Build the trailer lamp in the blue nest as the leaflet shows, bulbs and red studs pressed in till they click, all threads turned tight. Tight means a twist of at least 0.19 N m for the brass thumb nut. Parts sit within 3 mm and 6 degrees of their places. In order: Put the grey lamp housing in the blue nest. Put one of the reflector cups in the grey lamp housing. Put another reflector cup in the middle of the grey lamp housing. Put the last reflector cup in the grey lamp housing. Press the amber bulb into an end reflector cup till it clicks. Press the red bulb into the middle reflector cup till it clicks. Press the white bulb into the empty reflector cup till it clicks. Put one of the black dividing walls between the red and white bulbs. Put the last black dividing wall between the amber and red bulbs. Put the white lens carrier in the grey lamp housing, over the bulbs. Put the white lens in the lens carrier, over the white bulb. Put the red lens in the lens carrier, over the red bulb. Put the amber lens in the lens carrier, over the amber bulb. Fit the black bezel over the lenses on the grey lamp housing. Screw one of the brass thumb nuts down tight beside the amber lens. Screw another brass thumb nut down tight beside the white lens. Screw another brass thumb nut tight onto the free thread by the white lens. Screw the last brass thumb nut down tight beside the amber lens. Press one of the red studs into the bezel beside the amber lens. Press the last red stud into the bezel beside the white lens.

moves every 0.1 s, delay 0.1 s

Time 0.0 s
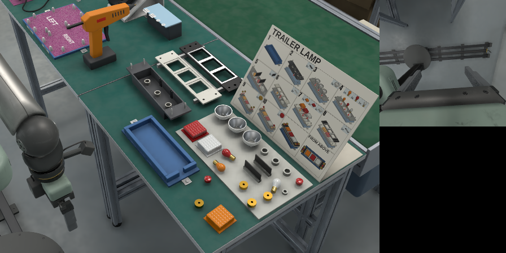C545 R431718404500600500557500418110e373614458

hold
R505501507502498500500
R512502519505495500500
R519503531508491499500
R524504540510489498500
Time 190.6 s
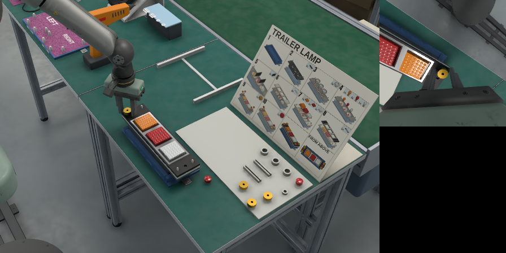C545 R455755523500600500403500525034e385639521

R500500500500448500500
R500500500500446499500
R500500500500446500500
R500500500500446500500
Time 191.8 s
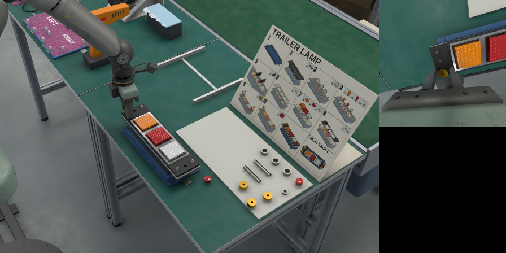C545 R455755523500600500552500414034e397631500

R500500500500446500500
R500500500500446500500
R500500500500446500500
R500500500500447500500e507500489
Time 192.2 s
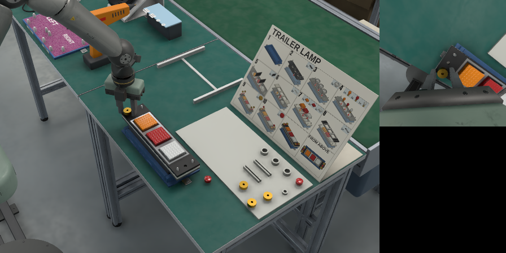C545 R455755523500600500600500492034e402630491

R500500500500447500500
R500500500500446500500
R500500499500446500500
R500500500500446500500
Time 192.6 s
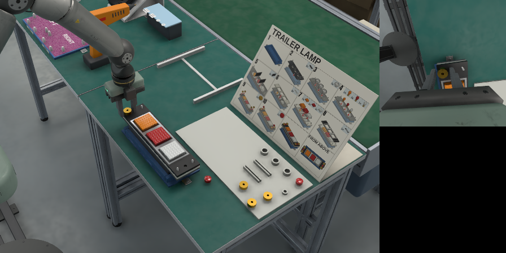C545 R455755523500600500573500569034e406630485

R499500500500446500500
R500500500500446500500
R500500500500447500500
R500500500500450500500
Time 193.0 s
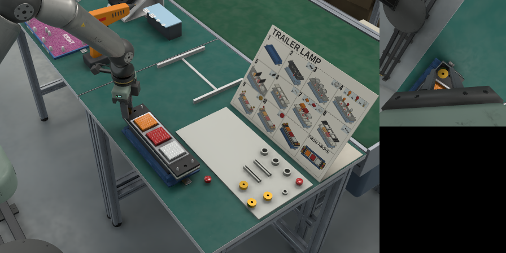C545 R455755523500600500498500600034e410632478

R500500500500469500500
R500500500
hold
R500500500500501500486
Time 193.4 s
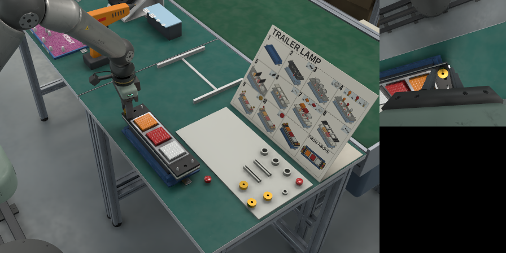C545 R455755523500600500461500592034e412632476

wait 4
R500500500500500500494
hold
hold
R500500500500523500500
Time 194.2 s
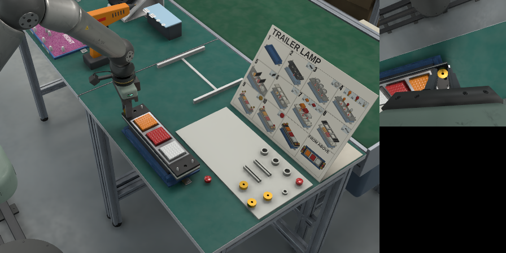C545 R455755523500600500461500592025e412632476

R500500500500546500500
R500500500500553500500
R500500500500554500500e488496518
R500500500500554500500
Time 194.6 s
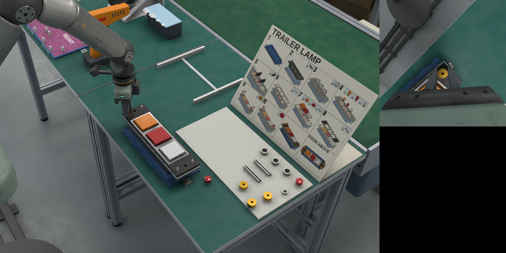C545 R455755523500600500516500599025e409631480

R500500500500554500500
R500500500500554500500
R500500500499554500500
R500500500499554500500
